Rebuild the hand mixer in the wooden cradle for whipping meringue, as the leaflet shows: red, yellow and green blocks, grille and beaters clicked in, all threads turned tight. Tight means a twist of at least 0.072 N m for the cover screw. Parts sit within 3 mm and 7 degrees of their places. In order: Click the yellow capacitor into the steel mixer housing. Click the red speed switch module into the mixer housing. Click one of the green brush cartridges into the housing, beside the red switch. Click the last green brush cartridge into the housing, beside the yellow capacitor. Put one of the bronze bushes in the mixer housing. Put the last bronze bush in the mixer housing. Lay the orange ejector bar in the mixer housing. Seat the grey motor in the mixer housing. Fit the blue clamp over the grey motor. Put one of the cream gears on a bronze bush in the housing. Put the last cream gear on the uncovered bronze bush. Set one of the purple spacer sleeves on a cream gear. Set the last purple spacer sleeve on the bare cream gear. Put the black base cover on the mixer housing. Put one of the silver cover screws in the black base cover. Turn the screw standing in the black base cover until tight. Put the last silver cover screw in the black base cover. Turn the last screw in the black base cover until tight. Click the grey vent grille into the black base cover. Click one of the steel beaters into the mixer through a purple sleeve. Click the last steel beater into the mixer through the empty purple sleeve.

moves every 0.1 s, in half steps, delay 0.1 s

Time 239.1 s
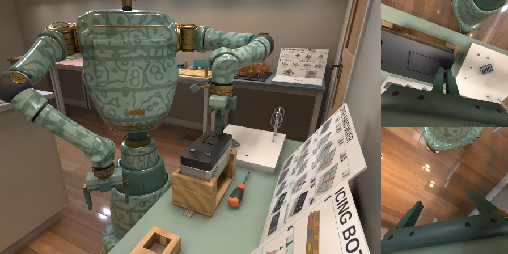C522 R430643420500600500596500528110e378538419 L525578431500600500562500579007e568517489

L500500503500600500500
L500500503500572500500
L500498503500548500500
L501498502500540500500
L501498502500538500500
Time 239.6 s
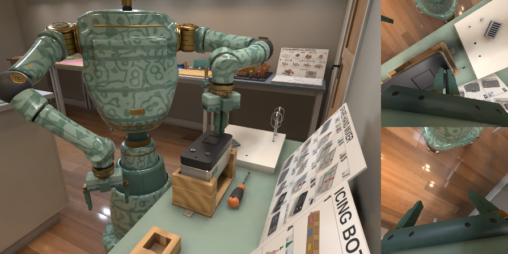C522 R430643420500600500596500528110e378538419 L525578431499600500597501526007e568519489

L502500503500536500500
L502500503500548500500
L502500503499576498500
L502500503499600498500
L502500503500610500500
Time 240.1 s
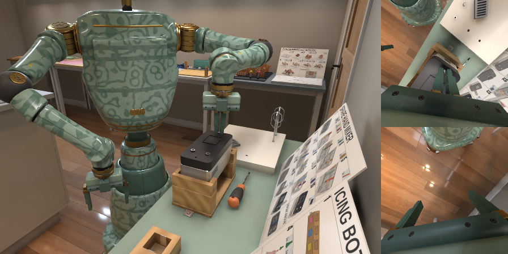C522 R430643420500600500596500528110e378538419 L525578431499600500597501476007e567522490

L502500503500600500500
L502500503499574498500
L504500502499548498500
L504500502500538497500
L504500502500536497500
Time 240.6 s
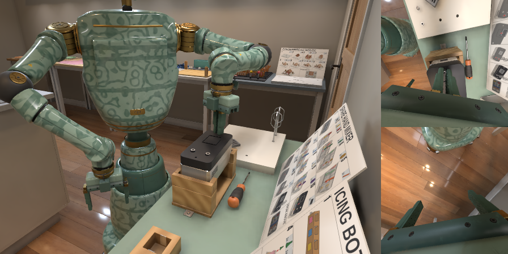C522 R430643420500600500596500528110e378538419 L525578431499600500558500418007e567525490

L504500502500536500500
L504498502500548500500e498518504
L504500502499576498500
L504500502499602498500
L506500501499612498500
